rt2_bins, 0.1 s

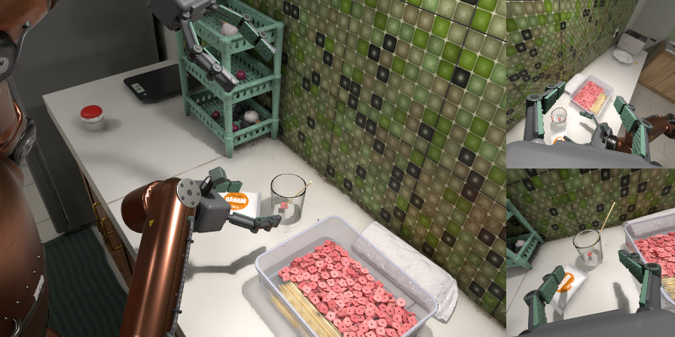R 578 327 97, 55 66 -51, 77 -64 0, 118. L 566 318 421, 77 -28 -57, -34 -94 0, 110. Camera 694 -318 762, -14 74 -65, 98 19 0

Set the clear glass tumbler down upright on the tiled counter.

0 123 122 132 128 129 128 24 128 128 128 128 128 128 52
